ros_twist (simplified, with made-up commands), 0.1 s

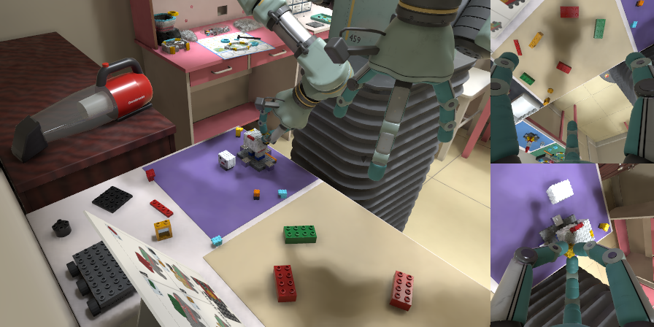R 380 -29 102, 15 -55 -82, -73 -63 28, 11, tips 0 -15 147, 9 5 145, -13 7 147. L 471 325 321, 0 0 -100, 0 -100 0, 142, tips 0 82 147, 71 -41 147, -71 -41 147. Base. Camera 860 542 577, -47 -64 -61, -82 57 2

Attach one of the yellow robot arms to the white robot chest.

right_twist: {linear: {x: 0.003, y: 0.003, z: -0.010}, angular: {x: 0.00, y: 0.00, z: 0.00}}
right_gripper: {position: 0.000}
right_thumb: {thumb_x: 0.000, thumb_y: 0.000, thumb_z: 0.000}
right_index: {index_x: 0.000, index_y: 0.000, index_z: 0.000}
right_middle: {middle_x: 0.000, middle_y: 0.000, middle_z: 0.000}
left_twist: {linear: {x: 0.000, y: 0.000, z: 0.000}, angular: {x: 0.00, y: 0.00, z: 0.00}}
left_gripper: {position: 0.142}
left_thumb: {thumb_x: 0.000, thumb_y: 0.000, thumb_z: 0.000}
left_index: {index_x: 0.000, index_y: 0.000, index_z: 0.000}
left_middle: {middle_x: 0.000, middle_y: 0.000, middle_z: 0.000}
cmd_vel: {linear: {x: 0.000, y: 0.000}, angular: {z: 0.00}}
